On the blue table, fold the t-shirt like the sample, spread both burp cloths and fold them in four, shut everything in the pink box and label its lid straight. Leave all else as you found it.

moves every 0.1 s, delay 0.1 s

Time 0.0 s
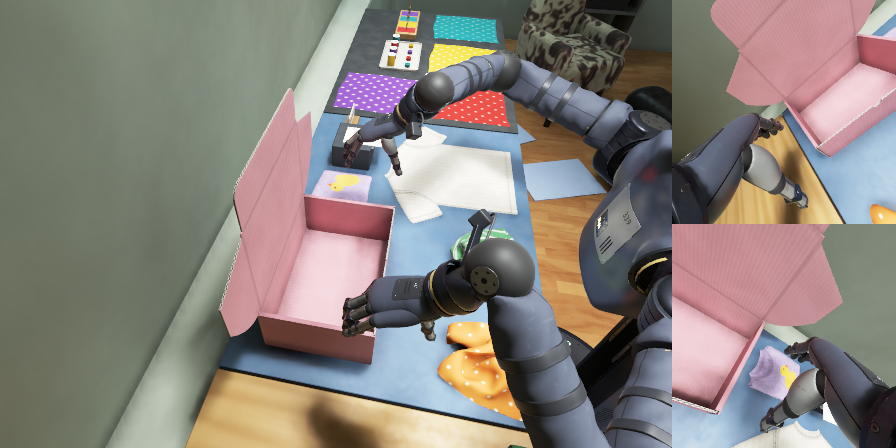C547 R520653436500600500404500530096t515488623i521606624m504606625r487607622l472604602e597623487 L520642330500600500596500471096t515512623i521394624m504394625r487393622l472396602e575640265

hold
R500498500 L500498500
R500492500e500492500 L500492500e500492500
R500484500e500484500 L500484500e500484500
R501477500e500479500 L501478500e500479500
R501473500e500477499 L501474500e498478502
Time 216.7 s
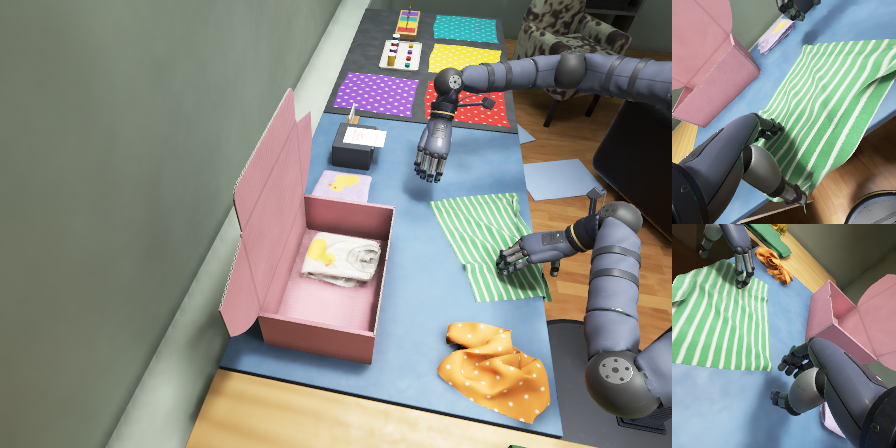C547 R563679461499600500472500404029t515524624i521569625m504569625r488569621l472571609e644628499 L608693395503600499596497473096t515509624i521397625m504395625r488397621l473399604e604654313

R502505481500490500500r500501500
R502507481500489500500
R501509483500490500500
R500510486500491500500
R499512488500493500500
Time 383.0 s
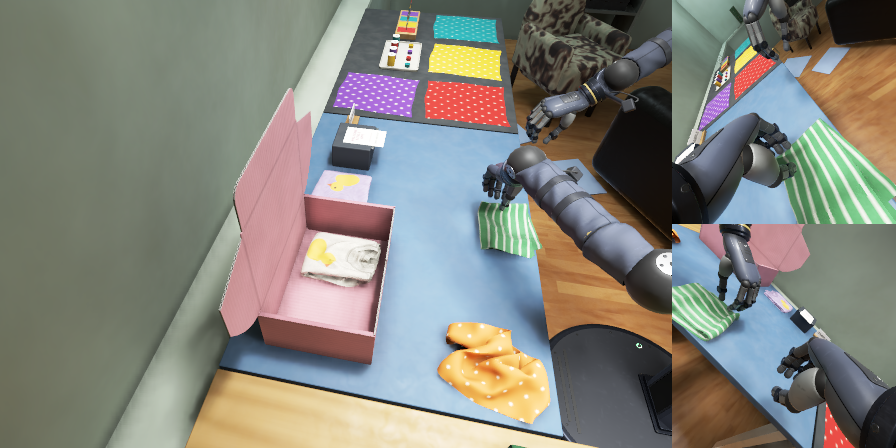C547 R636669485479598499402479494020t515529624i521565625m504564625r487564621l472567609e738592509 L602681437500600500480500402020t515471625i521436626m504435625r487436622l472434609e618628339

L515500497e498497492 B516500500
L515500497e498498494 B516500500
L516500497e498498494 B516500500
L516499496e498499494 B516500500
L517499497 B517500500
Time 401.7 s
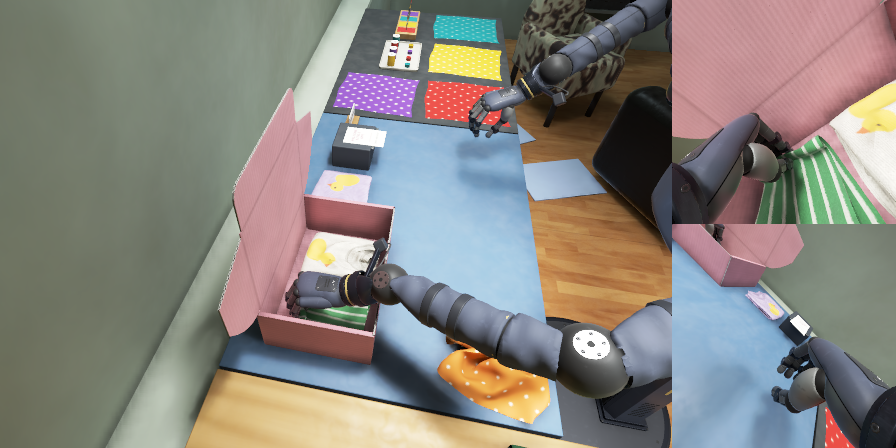C547 R599669492479598499402479494020t515529624i521565625m504564625r487564621l472567609e701592516 L481688368461592508590540482000t513464625i522448626m501450626r487452622l472451609e583633312

hold
L500501500
L500501499500501499500t506469485i498517492m503507495r500497500l500497500
L500501500t504489496i499502498m502497498r500489501l500492500
L500501500500500499500t503504500i500491500m502489500r500487499l499484501
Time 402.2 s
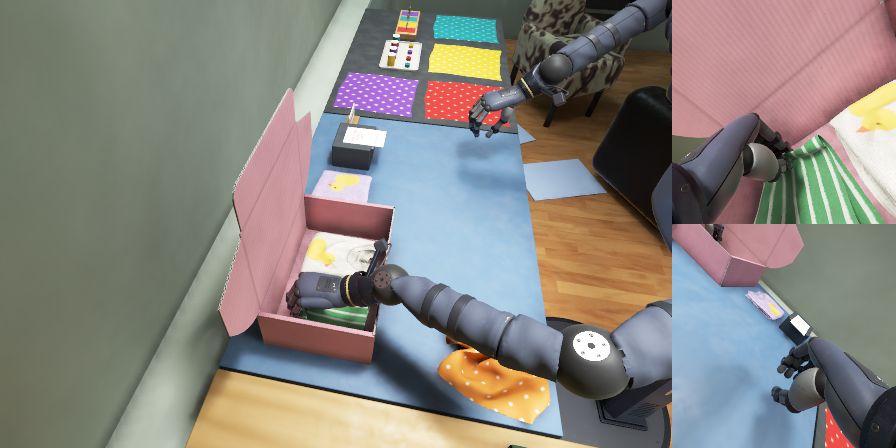C547 R599669492479598499402479494020t515529624i521565625m504564625r487564621l472567609e701592516 L481689368461592508590540482000t513463624i521448626m502449626r487451622l472450609e583633312

L501502500500500498500t503507500i501487500m501490499r501490499l500488500
L501501499t502509501i501490499m501492500l501494499
L501501500500500499500t500505500i500497499m500497500r500498500l501498499
Lt500501500
Lm500501500
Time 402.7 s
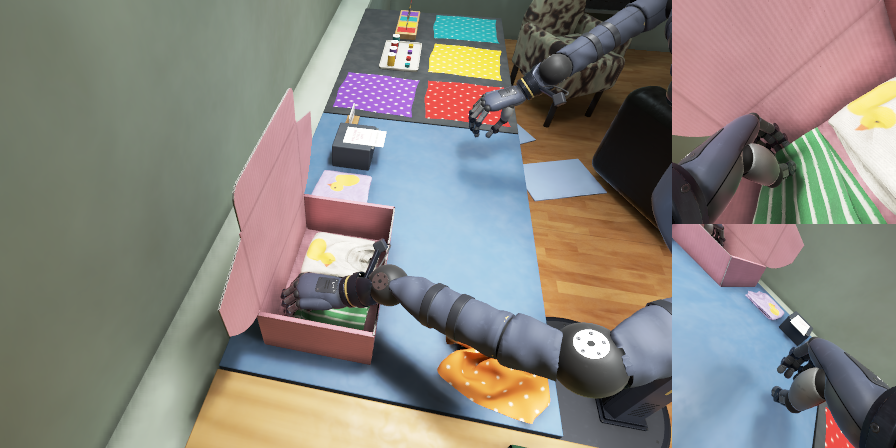C547 R599669492479598499402479494020t515529624i521565625m504564625r487564621l472567609e701592516 L481689368463592508591538482018t515470624i521436625m504437625r488438622l473436609e583633312

hold
hold
L500491499
L500481499500499499500
L501475500499499498500
L503476500499500498500e496483494
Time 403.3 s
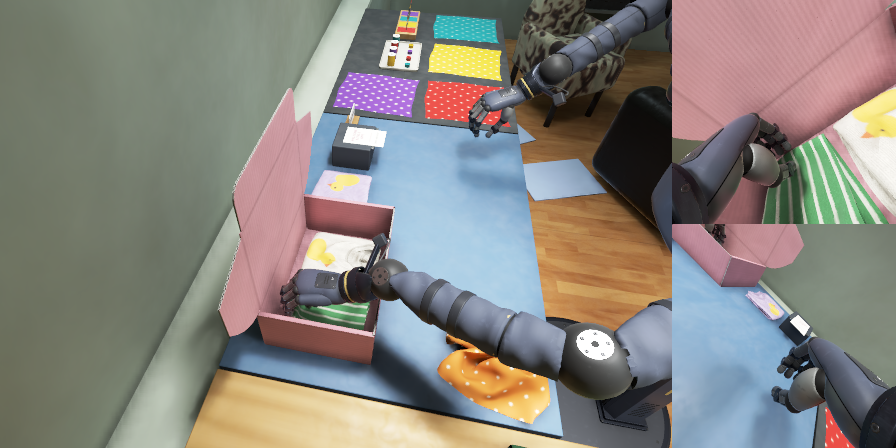C547 R599669492479598499402479494020t515529624i521565625m504564625r487564621l472567609e701592516 L481684368464593507591537482017t516469624i521437625m504437625r487438622l473435609e582631311

L504477499499500497500e497482493
L505478498500500497500e498484492
L507479499500500496500
L509480497499500496500
L511480496499500496500
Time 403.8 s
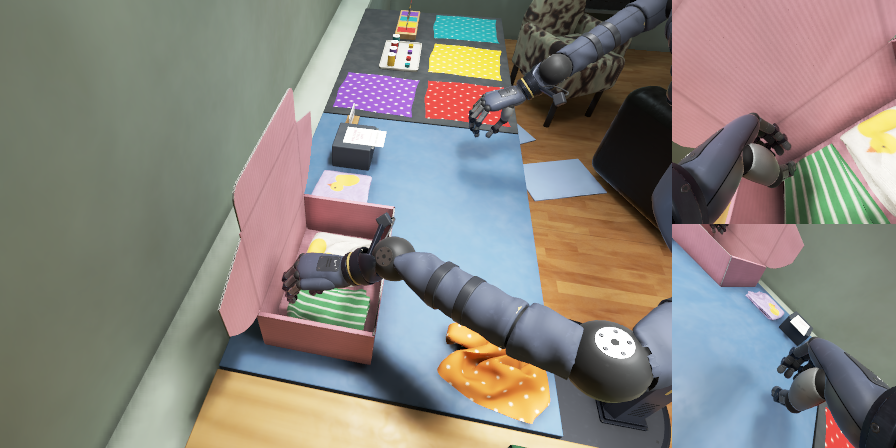C547 R599669492479598499402479494020t515529624i521565625m504564625r487564621l472567609e701592516 L484672367469595506593531482017t516469624i521437625m504437625r487437622l473435609e581622307

L512481496499500495500
L513482495499500495500
L515483494499500495500
L517483493499500496500
L517485493499500496500
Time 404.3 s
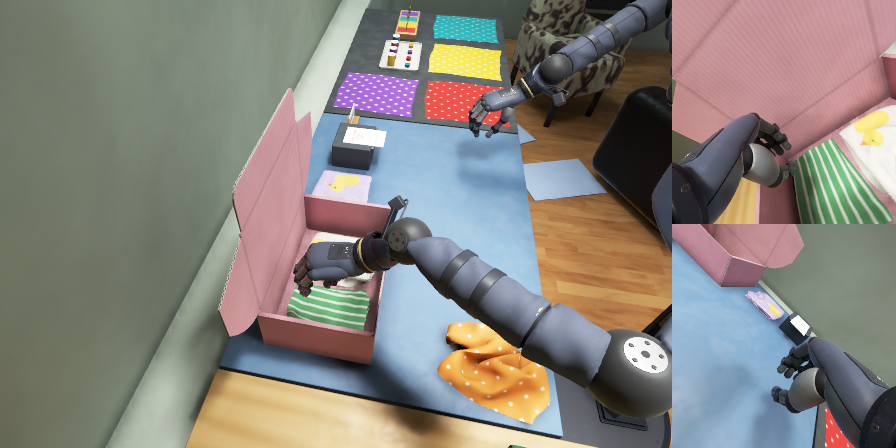C547 R599669492479598499402479494020t515529624i521565625m504564625r487564621l472567609e701592516 L492662365477597504595524482017t515469624i521437625m504437625r487437622l473435609e582616300

L511491496
hold
L500501500500501499500
hold
hold
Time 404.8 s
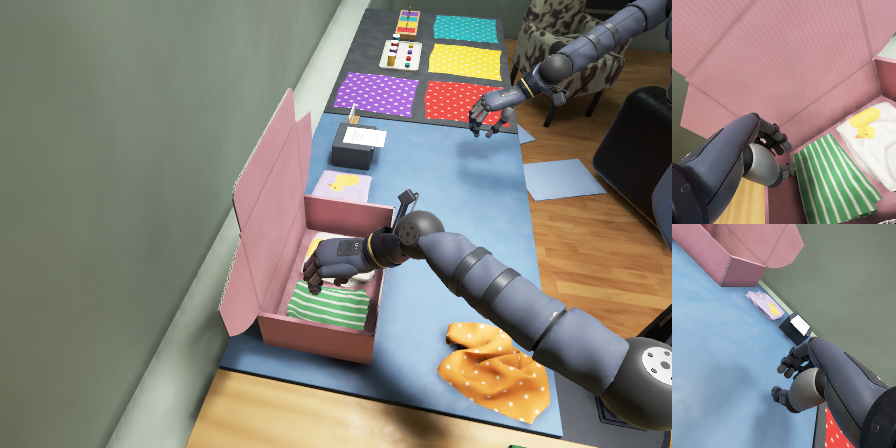C547 R599669492479598499402479494020t515529624i521565625m504564625r487564621l472567609e701592516 L496659363480598504596520481017t515469624i521437625m504437625r487437622l473435609e583614296

B499500500
B492500500
B479500500
L503498500 B464500500
B452500500
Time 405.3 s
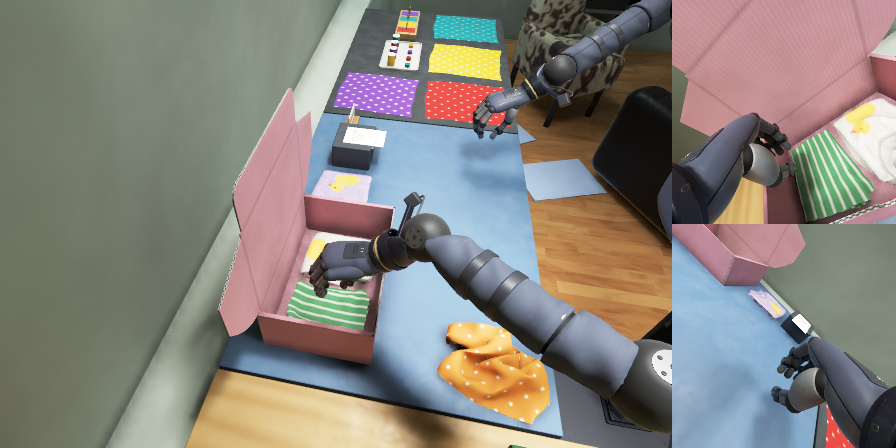C547 R604670491480598499402480494020t515529624i521565625m504564625r487564621l472567609e705592515 L501660362481598504596520481017t516469624i521437625m504437625r487437622l473435609e587613296

B445500500
B443500499
B445500499
B452500500
B463500500
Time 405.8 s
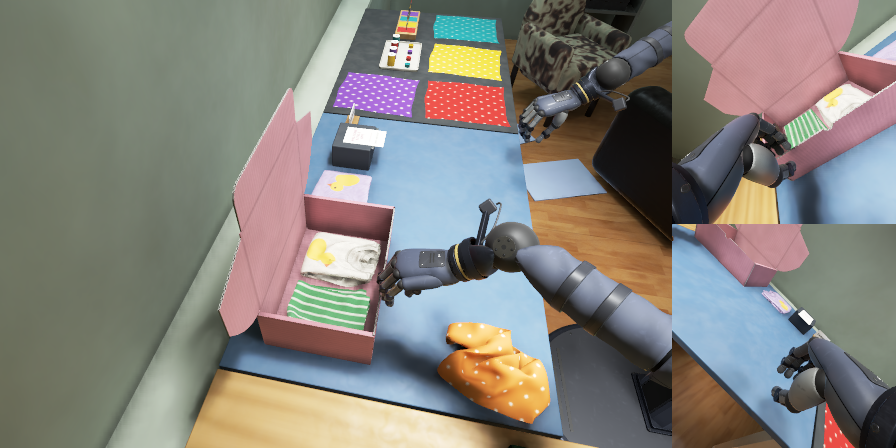C547 R634669485479598499402479494020t515529624i521565625m504564625r487564621l472567609e733592510 L531659357480598504596520481017t516469624i521437625m504437625r487437622l473435609e615613290

B477500500
hold
hold
hold
hold
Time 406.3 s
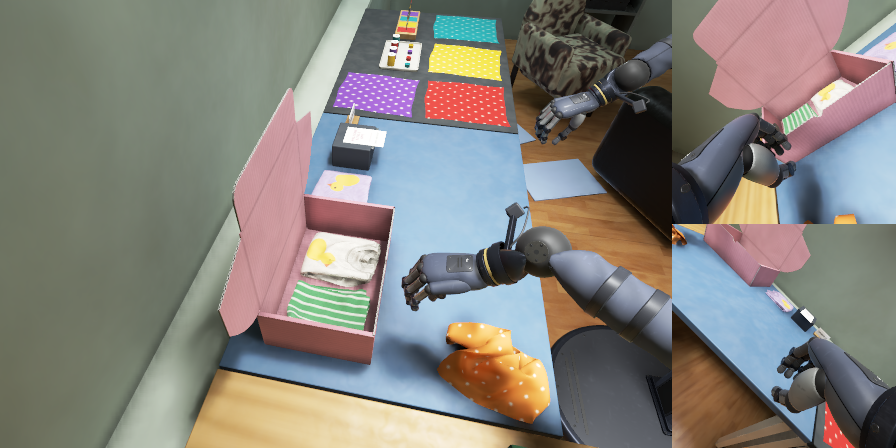C547 R642669484479598499402479494020t515529624i521565625m504564625r487564621l472567609e744592508 L538660355480598504596520481017t515469624i521437625m504437625r487437622l473435609e626614288

hold
hold
hold
hold
hold
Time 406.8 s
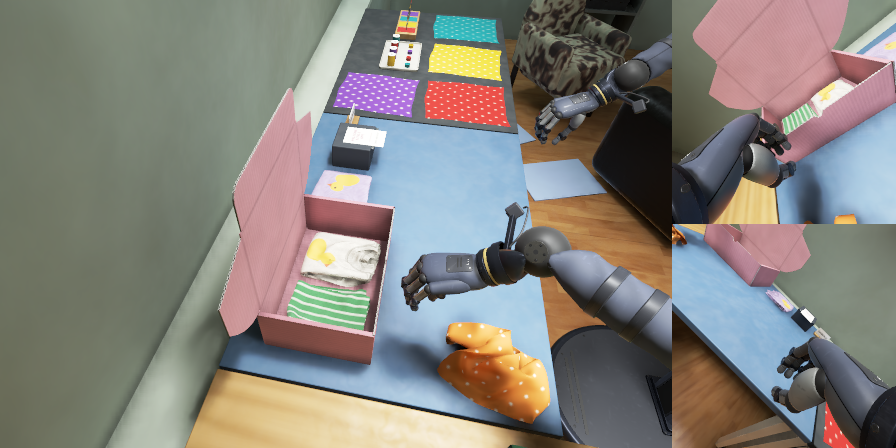C547 R642669483479598499402479494020t515529624i521565625m504564625r487564621l472567609e744592508 L538659355480598504596520481017t515469624i521437625m504437625r487437622l473435609e626613288

hold
R493498486500497499500t500494500i500506500m500507500r500507500l500507500 L505500496500500499500t499507500i500493500m500493500r500492500l500493500
R484498472500495499500t500492500i500508500m500508500r500508500l500508500 L509501492500500498500t500510500i500491500m500490500r500490500l500490500
R480498467501494498500 L510502490499500497500t500508500
R480497467501493498500 L510503489499500496500
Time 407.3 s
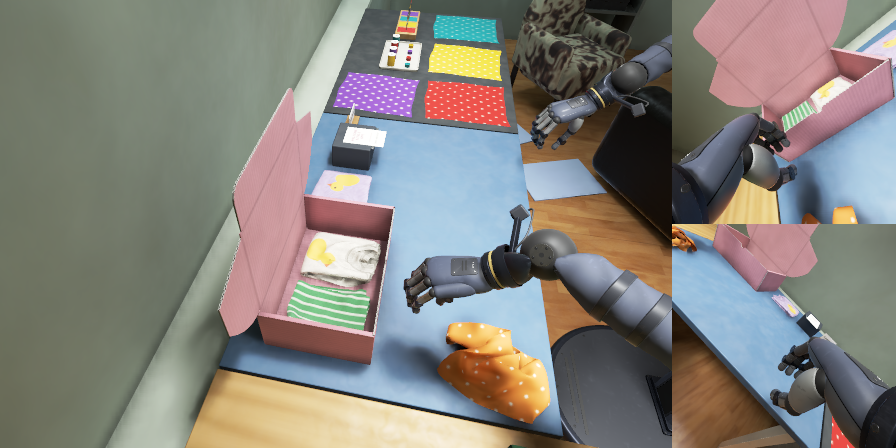C547 R638669476480598498403480489033t515523624i521571625m504571625r487571621l472574609e741597510 L541660353482598504596519481032t515476624i521430625m504430625r487429622l472427609e627613286

R481496467500493498500 L510502490500500497500
R481496468500493499500 L510501490500500497500
R481497467501494499500 L510501491499500497500
R481497467501494499500 L510501491499500497500
R481497467501493499500 L510502490499500497500
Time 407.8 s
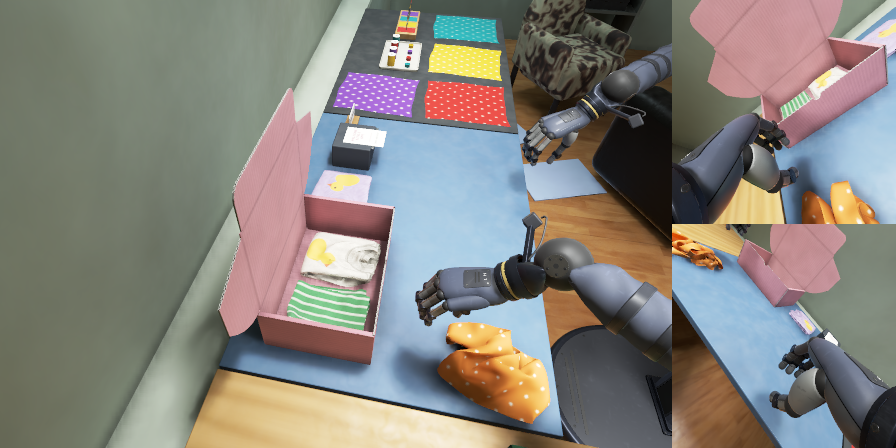C547 R627667458484599497404484477036t515521624i521572625m504572625r487572621l472575609e727622511 L547661348487599502597513480035t515478624i521428625m504428625r487428622l472425609e629613281

R481497467501493498500 L510502490499500496500
R481497467500494498500 L511502490500500496500
R481497468500494499500 L510501490500500497500
R481498468501494499500 L510501490499500497500
R481497467501494498500e460512482 L510501491499500497500
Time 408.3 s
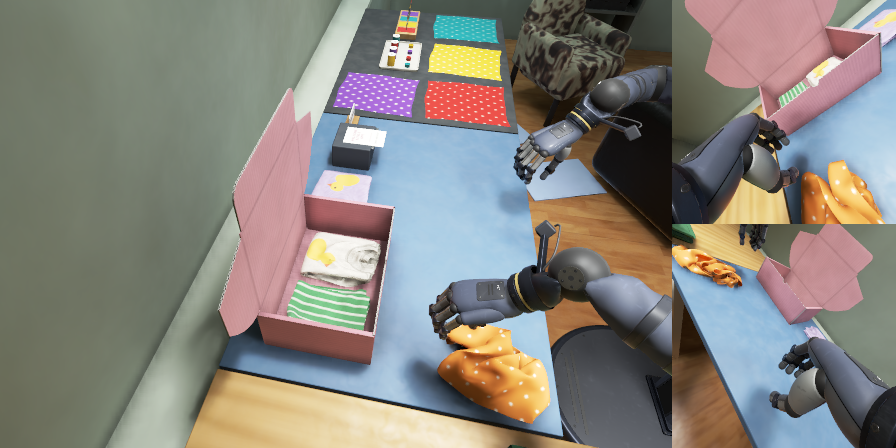C547 R617666440488599496407487465036t515521624i521572625m504572625r487572621l472575609e706640504 L552662342493600501598507480036t515478624i521428625m504428625r487428622l472425609e632613276

R481497467500493498500 L510502491500500497500
R481497468500493499500 L511502491500500497500
R481497468500494499500 L511502490499500497500e505494492
R483497469500494499500 L510501491499500497500e504495494
R490498481 L506500494
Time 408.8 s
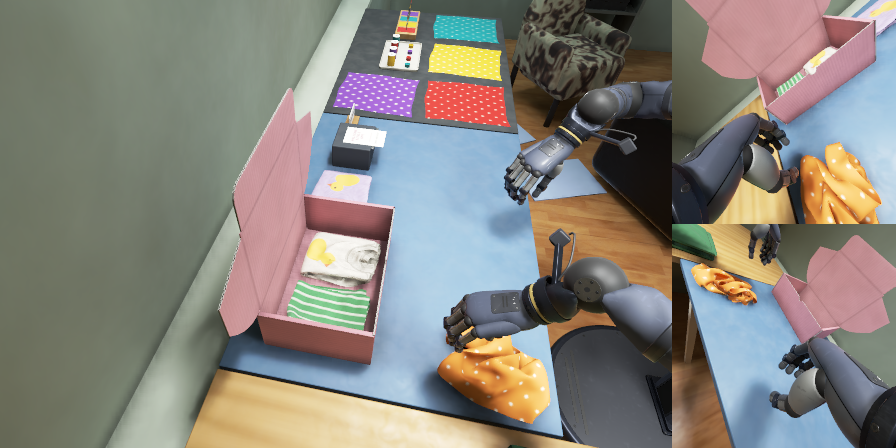C547 R607664422492600496412491454036t515521624i521572625m504572625r487572621l472575609e685645492 L558663337499600500598501480036t515478624i521428625m504428625r487428622l472425609e635612271

R497499494500499500500
hold
hold
hold
hold
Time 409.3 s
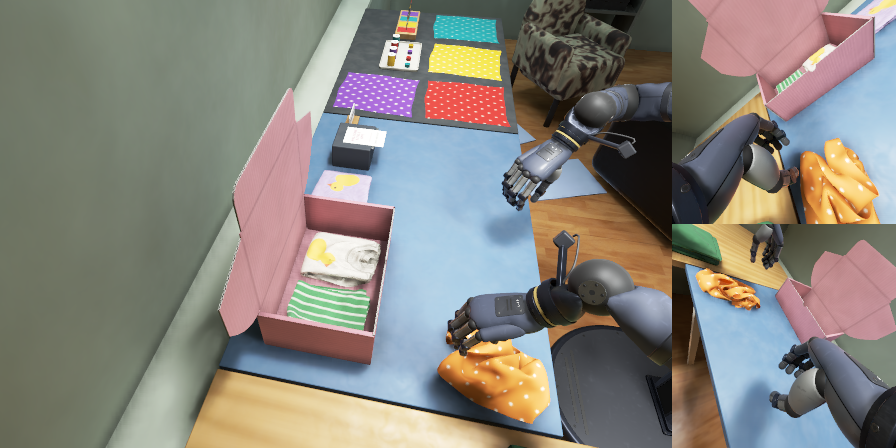C547 R605664419492600496413491452036t515521624i521572625m504572625r487572621l472575609e681645489 L559663336500600500598500480036t515478624i521428625m504428625r487428622l472425609e636611270

hold
R500500500 L500500500
hold
hold
Re497504500 L499504509500503499500t500505500i500495500m500495500r500495500l500495500e495506506
L498508519500506498500
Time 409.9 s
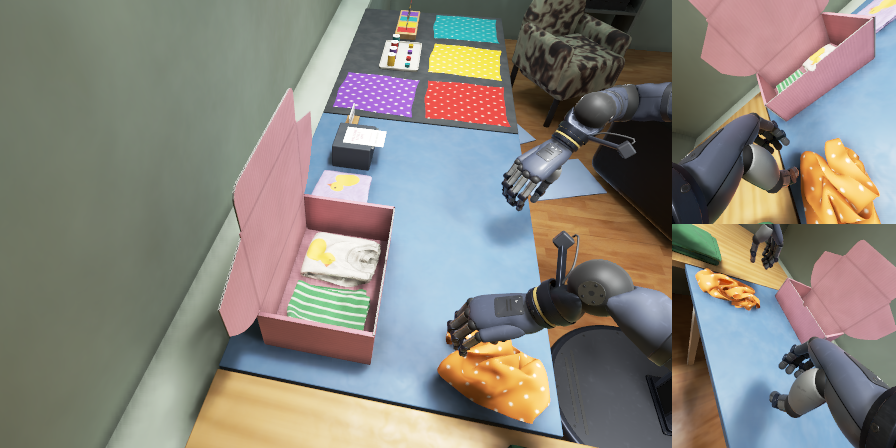C547 R605664419492600496413491452036t515521624i521572625m504572625r487572621l472575609e681645489 L559663337500600500598500480036t515479624i521428625m504427625r487427622l472425609e636611270

L497511522499507498500
L497511521499507499500
L499514518500507499500
L500514516500507499500
L499514514500507499500
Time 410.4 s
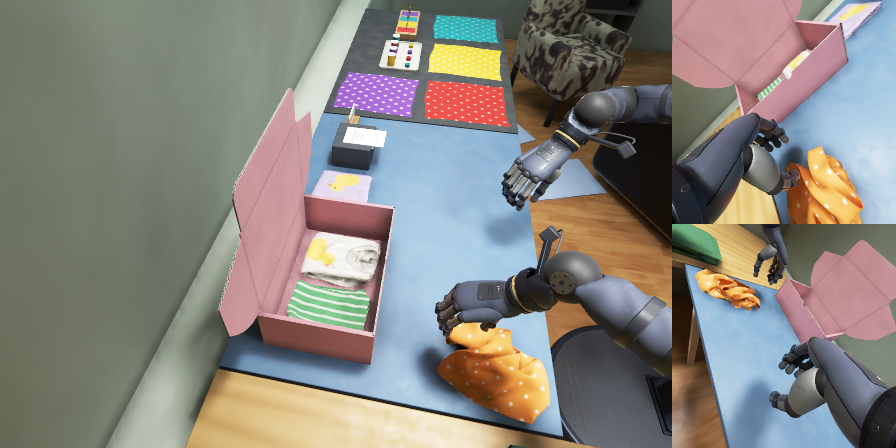C547 R605664419492600496413491452036t515521624i521572625m504572625r487572621l472575609e680646489 L558669347503600499594497467045t515483624i521423625m504423625r487423622l472420609e631615277

L499515512499507499500
L500516511499507499500
L500517509500505499500
L501519507
L501520505500501500500
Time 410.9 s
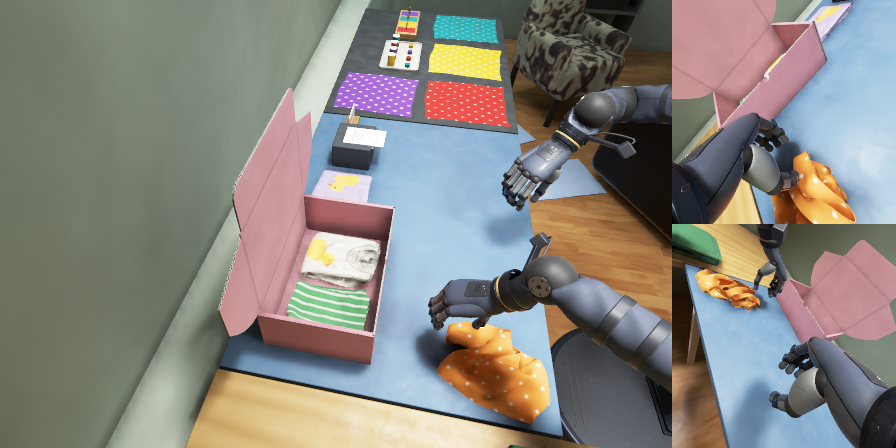C547 R605664419492600496413491452036t515521624i521572625m504572625r487572621l472575609e680646489 L558678354505600498590494457045t515483624i521423625m504423625r487423622l472420609e629619282

L500520503
L500521502e499506504
L500521501
L500519500
L501512500
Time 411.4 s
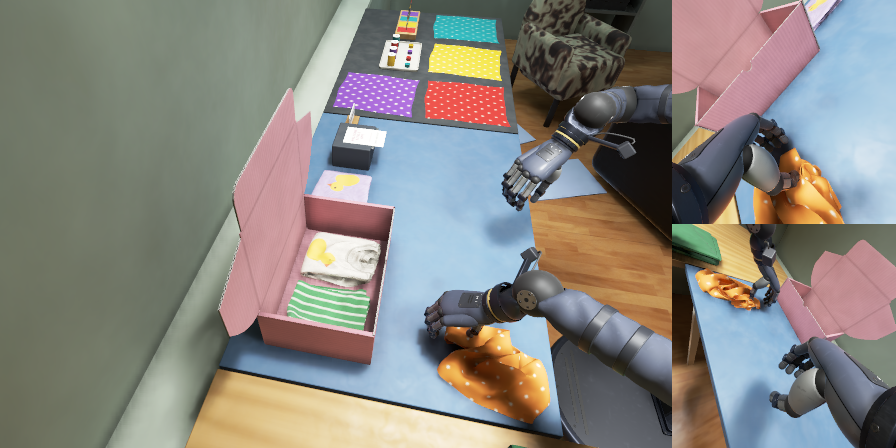C547 R605664419492600496413491452036t515521624i521572625m504572625r487572621l472575609e680646489 L558690355505600497590494456045t515483624i521423625m504423625r487423622l472420609e628624285

L501504500
Lt500501500
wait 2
L500501500
L500502500
hold
L500502500
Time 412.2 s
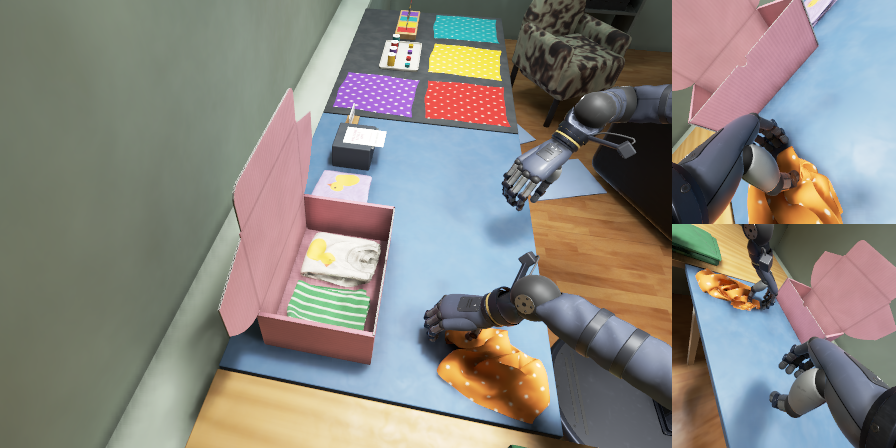C547 R605664419492600496413491452036t515521624i521572625m504572625r487572621l472575609e680646489 L558692355505600498590494456045t515483624i521423625m504423625r487423622l472420609e629625285

hold
hold
L500501500t500502501
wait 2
Lt500496500i500503500m500504500r500505500l500505500
Lt500494499i500504500m500505500l500506500
Lt500494499i500504500r500505500l500506500
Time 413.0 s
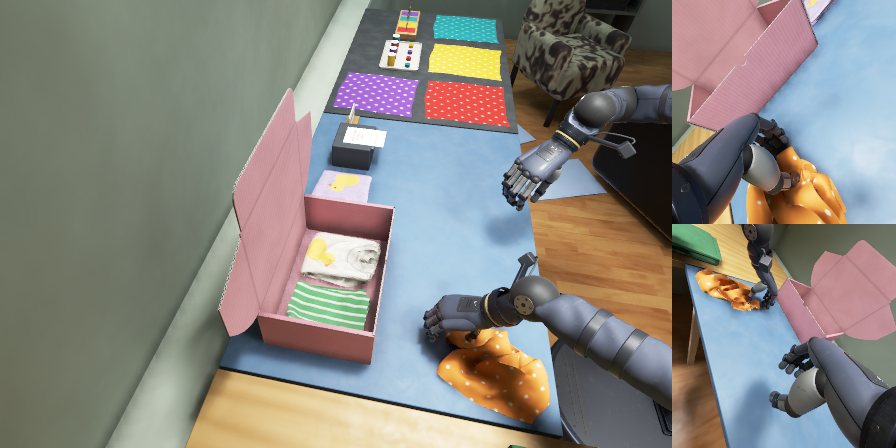C547 R605664419492600496413491452036t515521624i521572625m504572625r487572621l472575609e680646489 L558692355505600497590494456045t515484625i521424625m504423625r487424622l472422609e629626285

Lt500495500i500504500m500505500r500506500l500506500
Li500504500m500505500r500506500l500505500
Lt500497500i500504500m500505500r500506500l500505500
Lt500495500i500504500m500505500r500506500l500505500
Lt500495500i500504500m500505500r500506500l500505500
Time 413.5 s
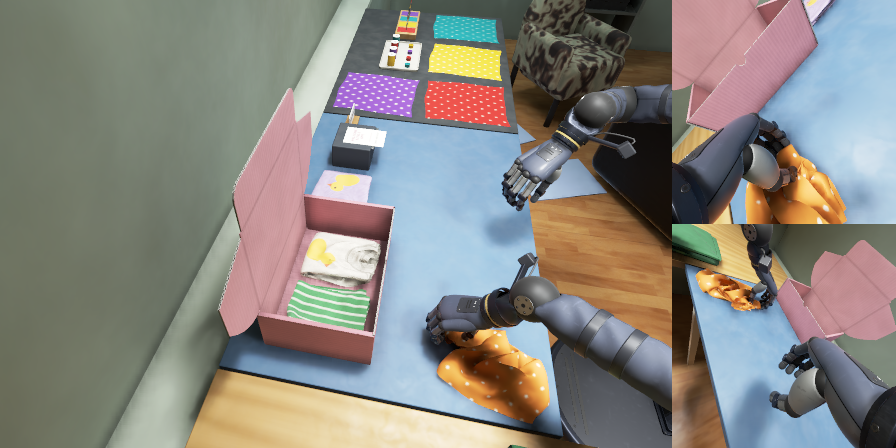C547 R605664419492600496413491452036t515521624i521572625m504572625r487572621l472575609e680646489 L558692355505600498590494456030t515476625i521431625m504432625r487433622l472431609e629626285

L500500500t500495500i500504500m500505500r500506500l500505500
L500501500t500495500i500504500m500505500r500506500l500505500
L501502500t500495500i500504500m500505500r500506500l500505500
L501502500t500495500i500504500m500505500r500506500l500505500
Lt500495500i500504500m500505500r500506500l500505500
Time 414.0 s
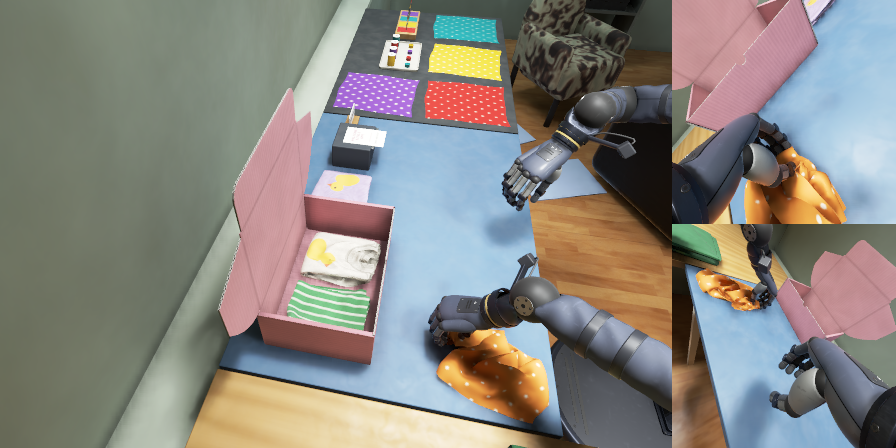C547 R605664419492600496413491452036t515521624i521572625m504572625r487572621l472575609e680646489 L558693355505600498590495456016t515469625i521437625m504439625r487443622l472439609e629626285

L500502500t500495500i500504500m500505500r500506500l500505500
L500503500t500494500i500504500m500505500r500506499l500505500
Lt500493500i500504501m500505500l501505500
Lt500497499i500504500m500506499l501505500
Li500506500m500507499
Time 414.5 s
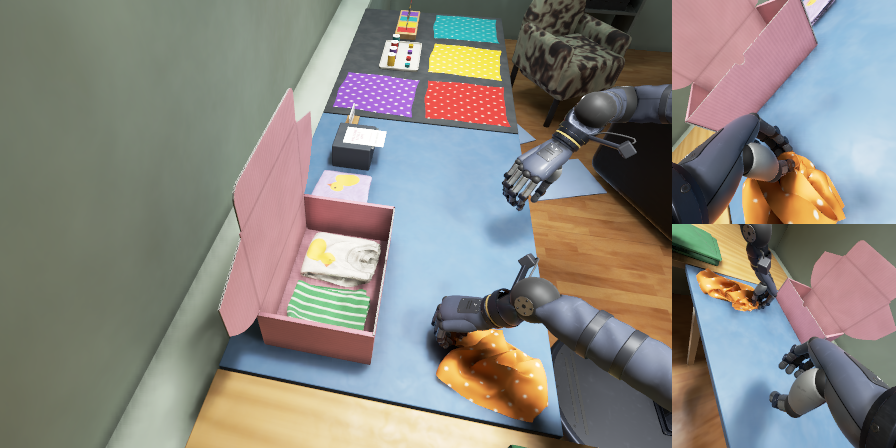C547 R605664419492600496413491452036t515521624i521572625m504572625r487572621l472575609e680646489 L558693355505600498590495456006t515465626i521442626m504445626r487452621l472447609e629626285

Li500508499m500503499
L500503499i500507499l500501500
Lt500494499i500504499m500503499
Lt502480494i499509496m501507497
Lt504466486i498516493m501511495
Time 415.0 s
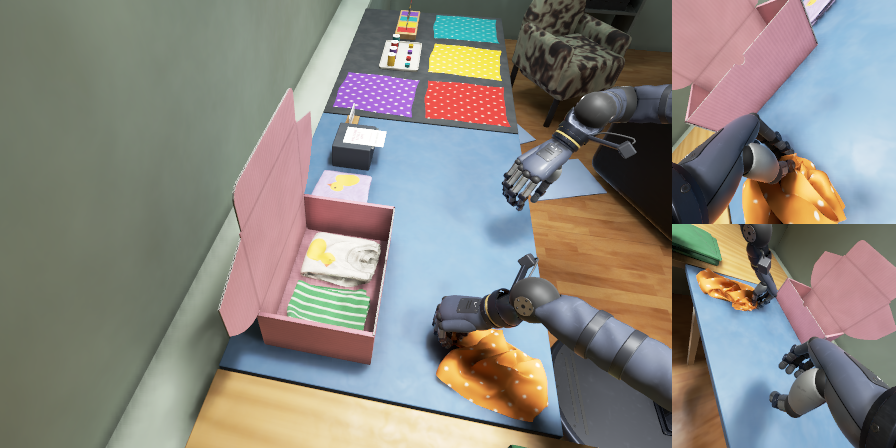C547 R605664419492600496413491452036t515521624i521572625m504572625r487572621l472575609e680646489 L558693355505600498590495456003t515467625i521449626m504448626r487452621l473451609e629626285

Lt506457478i498521489m502514493
Li497521489m501515492
Lt506457477
hold
Lm499515492
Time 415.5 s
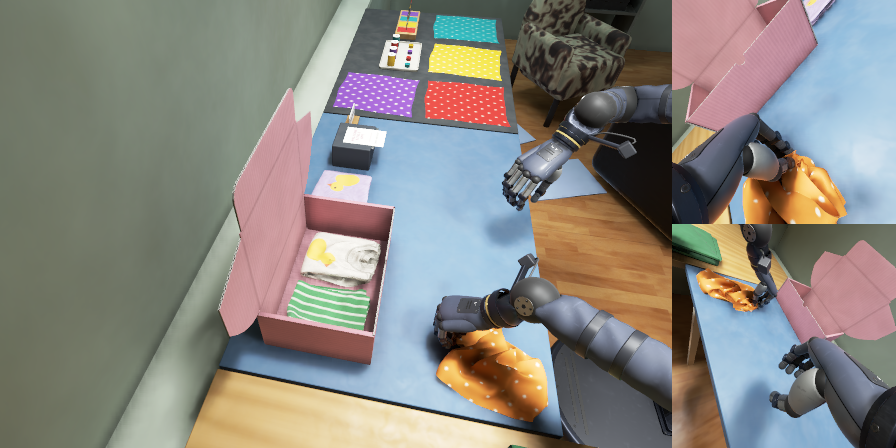C547 R605664419492600496413491452036t515521624i521572625m504572625r487572621l472575609e680646489 L558693355505600498590495456000t516463625i522448626m506448627r487452621l473451609e629626285

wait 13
L500502500
hold
L500503500
hold
hold
hold
hold
L501491499500500500500
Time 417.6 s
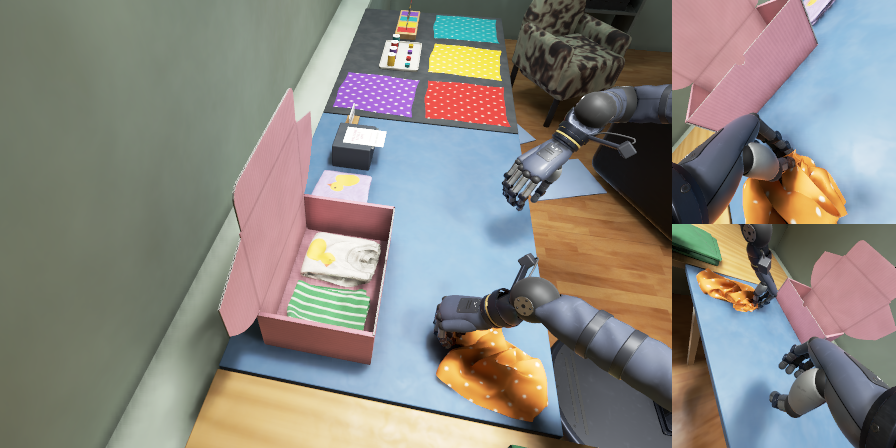C547 R605664419492600496413491452036t515521624i521572625m504572625r487572621l472575609e680646489 L558693355505600498590495456000t516463625i522448626m506448627r487453621l473451609e629626285

L502482499501500501500
L503477499
L503476499501500502500
L502474500
L502475499501500501500
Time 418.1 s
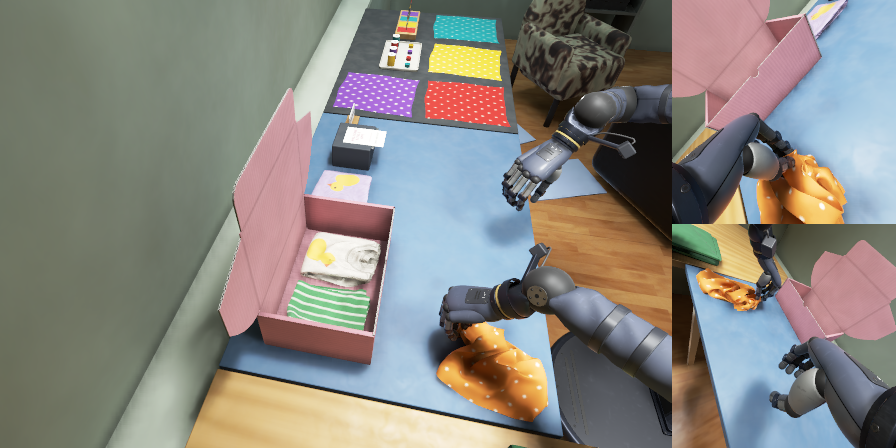C547 R605664419492600496413491452036t515521624i521572625m504572625r487572621l472575609e680646489 L559683355502600499590498456000t516463625i522448626m506448627r487453621l473451609e630623282

L503475500501500501500
L503478499500500501500
L502486499500500501500
hold
L500500501
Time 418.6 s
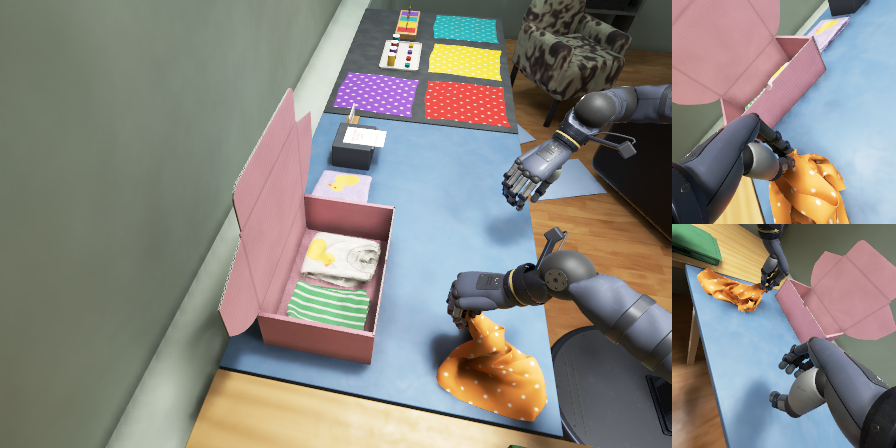C547 R605664419492600496413491452036t515521624i521572625m504572625r487572621l472575609e680646489 L560672354500600500590500456000t516463625i522448626m506448627r487453621l473451609e631619279

hold
hold
hold
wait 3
R500499502499499502500t500492500i500508500m500509500r500509500l500509500 L504483500501501502500e503490493
R500497504498498503500t500483500i500517500m500517500r501515501l501514500 L508466499502502504500e506484487
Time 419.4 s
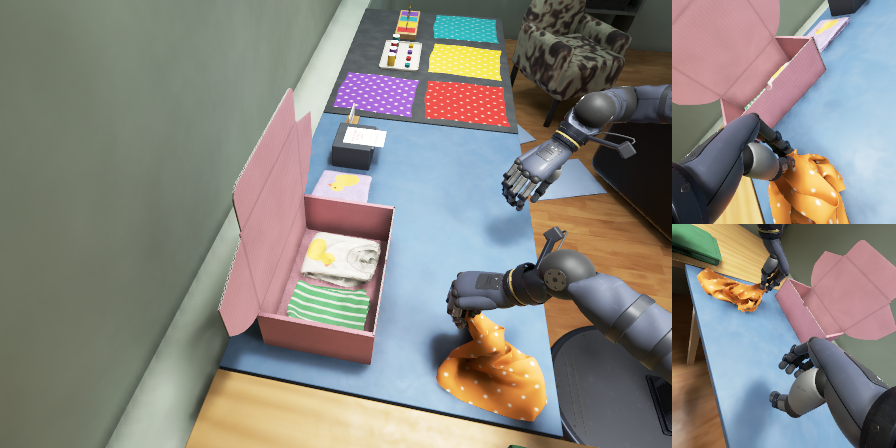C547 R605664419492600495413491452037t515521624i521573625m504573625r487573621l472575609e680646489 L560672354500600500590500456000t516463625i522448626m506448627r487452621l473451609e630619279

R501496505498498504500r500515500l501512500 L509459498502501504500
R502497505498498504500r500509500 L508461498502501504500
R501497505498498504500l500502499 L506461498502502504500
R500497505497498504500l500502499 L505461499503502504500
R500497506497498504500 L504462500503501504500
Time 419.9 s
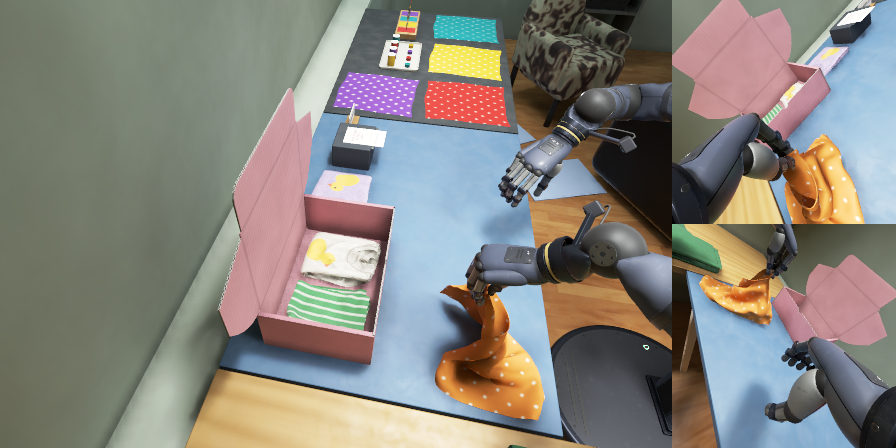C547 R605662422485598491416482449070t515504624i521589625m504589625r487590622l473589609e685646492 L564650354492600504588509453000t516463625i522448626m506448627r487453621l473451609e633611273

R500496507498499504500 L504461501502501504500e503486496
R500496506498498504500l499504499 L503461501502502504500e502484498
R500496506497498505500 L502462501502502504500e503485497
R500496508496498506500 L501461502502502504500
R501495509495497507500 L501460504502502504500
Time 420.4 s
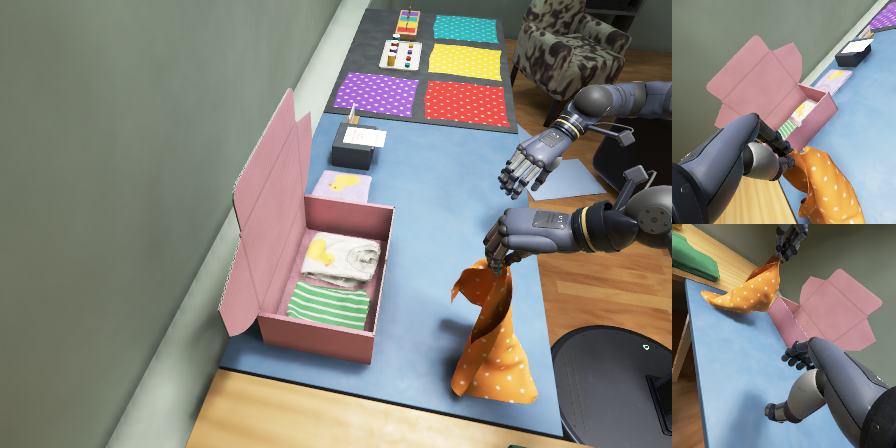C547 R604660425477596485420473447070t515504624i521589625m504589625r487590622l473591609e690646495 L565629354484598509586518452000t516463625i522448626m506448627r487453621l473451609e635604271

R501495510494496508500 L501460506502502503500
R500496510494497507500 L500459508503502504500
R499495510495497507500 L499460510503502504500
R500495509495496508500 L499462511502502504500
R500496510494497508500 L499465513502503504500e497484510
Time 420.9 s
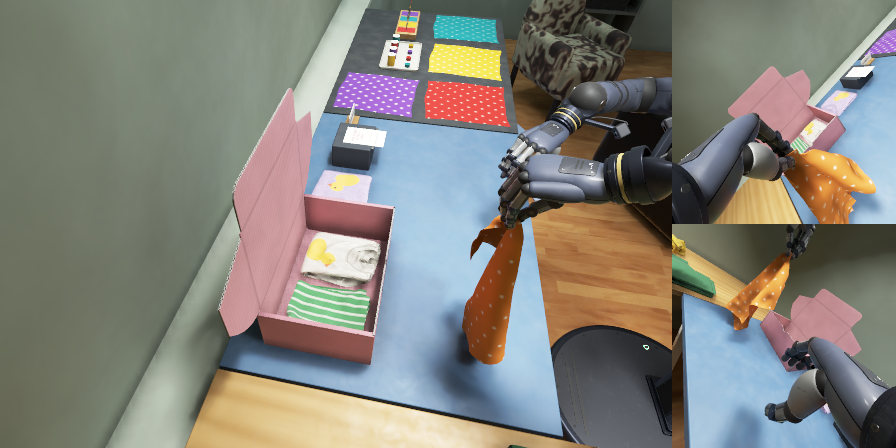C547 R604657430465590474428457446070t515504624i521589625m504589625r487590622l473592608e699646500 L565607359478596514582526449000t516462625i522448626m506448627r487453621l473451609e634597274

R500496510494497507500 L500468515502503503500t504460478
R499496509494496507500 L499470517502502503500
R499497508494496507500 L498473521502502503500
R498497508493496507500 L497477526502502503500
R498497507493496508500 L497478532502502503500
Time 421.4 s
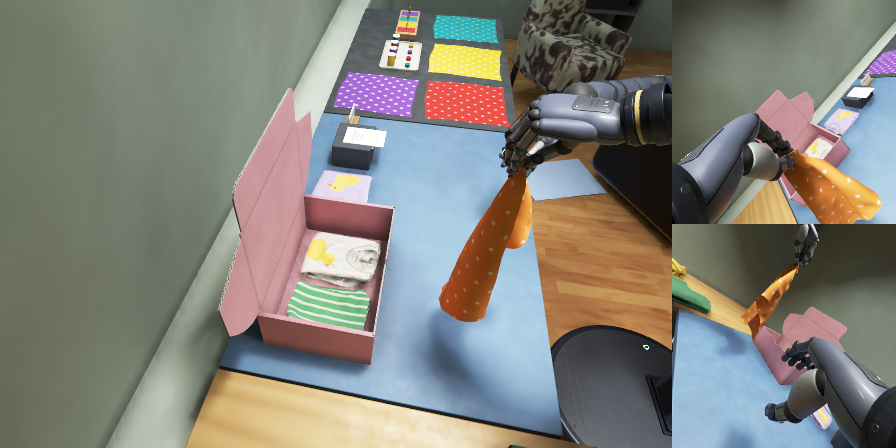C547 R603655434455581462439441447070t515504624i521589625m504589625r487590622l473592608e707645502 L564591368473594519578533447000t516462625i522448626m506448627r487453621l473451609e631590282

R497498507493496508500 L497480536502502503500
R497498507494497507500 L497483536502502503500
R499498504496498504500 L498490523
R500499501 L500497508
hold
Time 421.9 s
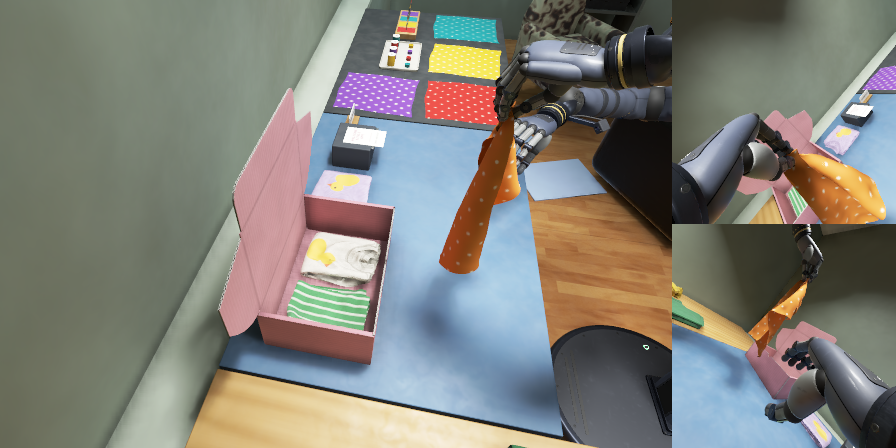C547 R602653437449571451449429451070t515504624i521589625m504589625r487590622l473592608e710652499 L562583385470593522575537445000t517462625i522448626m506448627r487453621l473451609e627584296

hold
hold
hold
hold
hold
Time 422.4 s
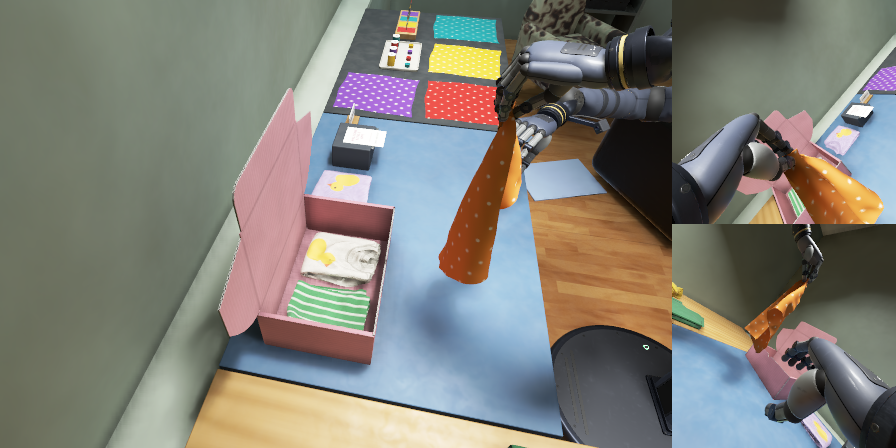C547 R602653437449571451449430451070t515504624i521589625m504589625r487590622l473592608e710652499 L563583384470593522575537445000t517462625i522448626m506448627r487453621l473451609e627584296

hold
hold
hold
hold
hold
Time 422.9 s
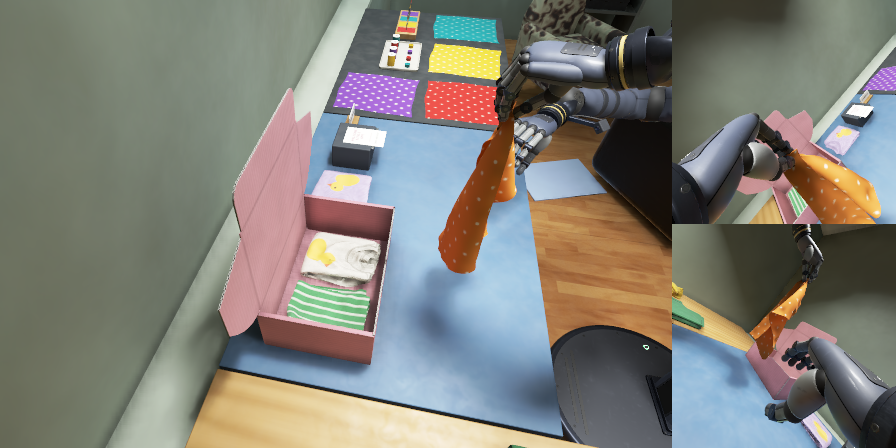C547 R602653437450571451449430451070t515504624i521589625m504589625r487590622l473592608e710652499 L563583384470593522575537445000t517462625i522448626m506448627r487453621l473451609e627585296

hold
hold
hold
hold
hold
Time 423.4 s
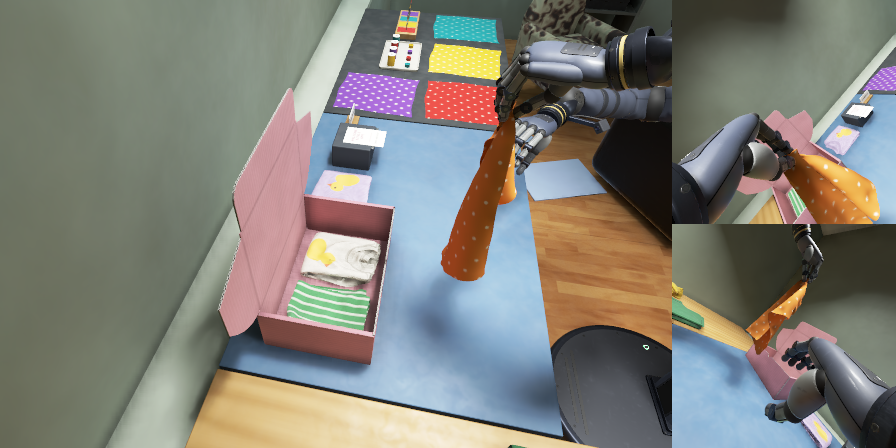C547 R602653437449571451449430451070t515504624i521589625m504589625r487590622l473592608e710652499 L563583384470593522575537445000t517462625i522448626m506448627r487453621l473451609e627585296

hold
hold
hold
hold
hold
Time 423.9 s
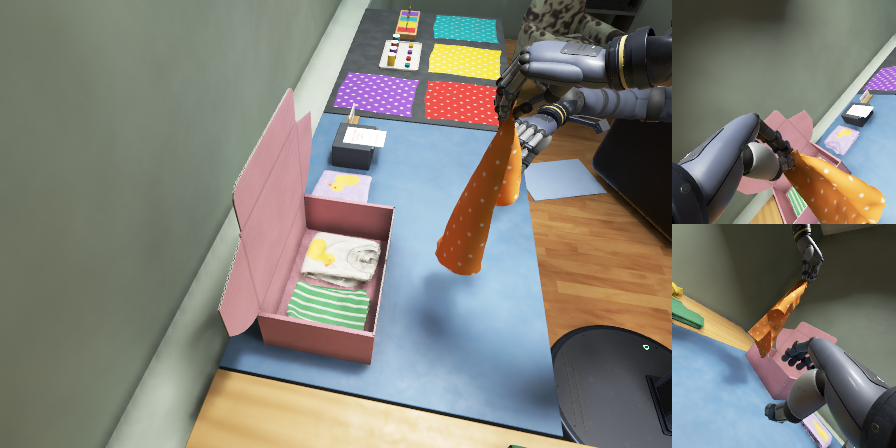C547 R602653437450571451449430451070t515504624i521589625m504589625r487590622l473592608e710652499 L563583384470593522575537445000t517462625i522448626m506448627r487453621l473451609e627585296

hold
hold
hold
hold
hold
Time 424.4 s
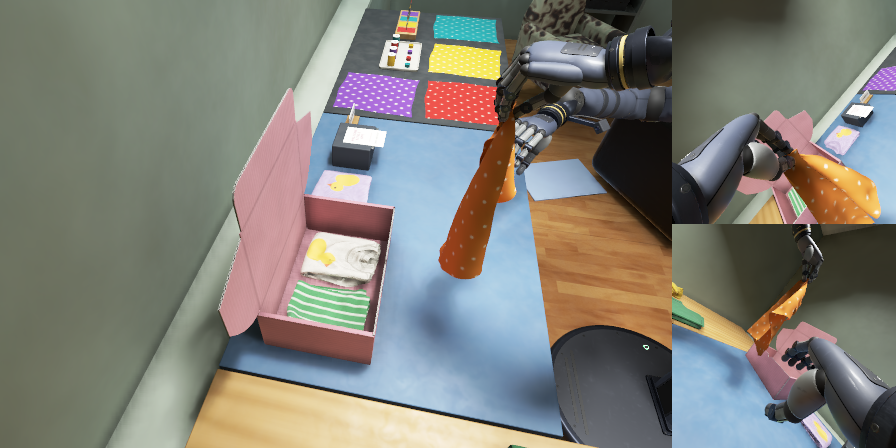C547 R602653437450571451449430451070t515504624i521589625m504589625r487590622l473592608e710652499 L563583384470593522575537445000t517462625i522448626m506448627r487453621l473451609e627585296

hold
hold
hold
hold
hold
